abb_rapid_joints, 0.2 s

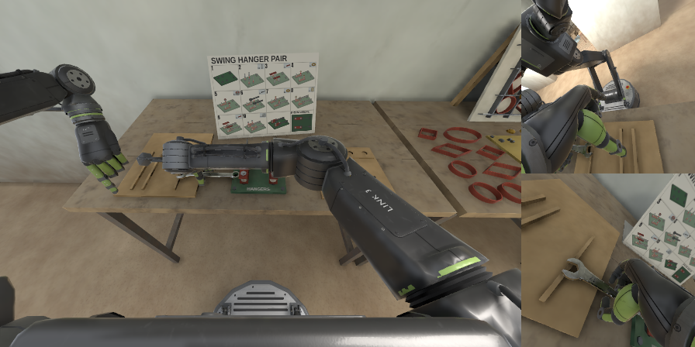R joints 82 -15 -92 72 44 -88 91, 477 188 2, 1 -1 -100, 100 -2 1, 17, tips 17 24 107, 17 69 108, 6 43 74, -10 40 65, -22 40 59. L joints 116 56 -126 74 130 -110 -141, 407 401 97, 1 0 -100, 91 41 1, 71, tips 16 12 123, 15 -106 124, 6 -44 74, -10 -40 66, -21 -39 60. Torso joints 330. Base. Head 0 50. Camera 100 3 465, 64 0 -77, 0 -100 0
T_ROB_R: MoveAbsJ [81.6,-15.4,-92.3,72.1,44.4,-88.0,90.5], vmax, fine, tool0;
T_ROB_R: g_MoveTo 16.6;
T_ROB_R: Set_thumb [16.9,24.5,106.6];
T_ROB_R: Set_index [17.3,68.7,108.1];
T_ROB_R: Set_middle [6.3,43.3,73.6];
T_ROB_R: Set_ring [-10.0,40.2,65.4];
T_ROB_R: Set_little [-21.6,39.6,59.1];
T_ROB_L: MoveAbsJ [116.4,55.8,-125.8,74.4,130.3,-110.4,-140.8], vmax, fine, tool0;
T_ROB_L: g_MoveTo 71.4;
T_ROB_L: Set_thumb [15.5,11.8,123.1];
T_ROB_L: Set_index [15.4,-105.5,123.8];
T_ROB_L: Set_middle [6.1,-43.5,74.4];
T_ROB_L: Set_ring [-9.9,-40.3,66.1];
T_ROB_L: Set_little [-21.3,-38.8,59.6];
Set_torso [330.4];
Set_base [0.0,0.0,0.0];
Set_head [0.0,49.9];

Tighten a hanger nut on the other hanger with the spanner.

T_ROB_R: MoveAbsJ [84.1,-14.5,-89.4,74.0,46.1,-90.3,88.6], vmax, fine, tool0;
T_ROB_R: g_MoveTo 15.6;
T_ROB_R: Set_thumb [17.1,24.9,106.5];
T_ROB_R: Set_index [17.0,69.2,107.9];
T_ROB_R: Set_middle [6.3,43.4,73.8];
T_ROB_R: Set_ring [-10.0,40.2,65.5];
T_ROB_R: Set_little [-21.4,39.6,59.3];
T_ROB_L: g_MoveTo 71.7;
T_ROB_L: Set_thumb [15.5,11.7,123.1];
T_ROB_L: Set_index [15.4,-105.4,124.3];
T_ROB_L: Set_middle [6.0,-42.8,74.4];
T_ROB_L: Set_ring [-10.0,-40.3,66.0];
T_ROB_L: Set_little [-21.6,-38.7,59.6];
Set_base [0.1,-0.1,0.0];
